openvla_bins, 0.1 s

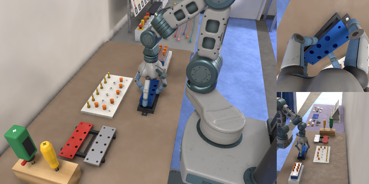R 55 -11 964, 2 78 63, -96 -16 22, 49, tips 0 -33 156, 98 0 155, 0 35 157, -97 0 155. Base. Camera 654, -1 -78 -63

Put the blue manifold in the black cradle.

128 128 128 128 128 128 54 128 128 128 128 128 128 128 128 128 128 128 128 128 128 128
